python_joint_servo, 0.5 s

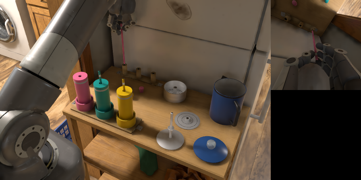R joints -1 55 37 62 -41 62 -105, 783 311 267, 22 27 -94, -52 84 12, 5, tips 0 -15 175, 30 8 177, 0 13 178, -30 10 178. Torso joints 852. Base. Camera -95 -447 823, 61 48 -62, 60 -80 -3
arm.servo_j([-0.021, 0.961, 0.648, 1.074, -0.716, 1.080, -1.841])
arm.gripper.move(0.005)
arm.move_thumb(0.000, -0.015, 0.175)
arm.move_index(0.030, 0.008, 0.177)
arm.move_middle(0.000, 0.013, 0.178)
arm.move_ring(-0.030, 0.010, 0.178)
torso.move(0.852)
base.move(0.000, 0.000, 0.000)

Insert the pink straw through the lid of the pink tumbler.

arm.servo_j([0.092, 0.681, 0.718, 1.449, -0.630, 0.979, -1.725])
arm.gripper.move(0.000)
arm.move_thumb(0.000, -0.013, 0.175)
arm.move_middle(0.000, 0.010, 0.178)
arm.move_ring(-0.030, 0.010, 0.177)
